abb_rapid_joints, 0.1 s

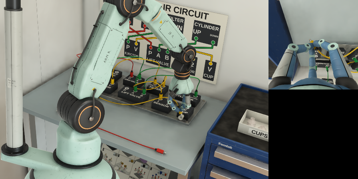R joints 37 15 116 6 38 -90, 338 -269 110, 5 -7 -100, 65 76 -2, 2, tips 0 -5 141, 11 2 143, -10 1 144. Torso joints 261. Base. Camera -994 -445 934, 84 24 -49, 30 -95 6
MoveAbsJ [36.9,14.6,115.7,5.9,38.4,-90.3], vmax, fine, tool0;
g_MoveTo 1.7;
Set_thumb [0.0,-5.1,140.7];
Set_index [10.8,1.7,143.4];
Set_middle [-10.4,1.3,143.5];
Set_torso [260.7];
Set_base [0.0,0.0,0.0];

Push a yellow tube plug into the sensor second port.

MoveAbsJ [42.8,15.3,115.3,27.8,41.1,-107.0], vmax, fine, tool0;
g_MoveTo 11.0;
Set_thumb [0.0,6.4,133.1];
Set_index [-14.4,-7.8,124.9];
Set_middle [15.6,-8.2,124.3];
Set_base [-0.1,-0.1,0.0];
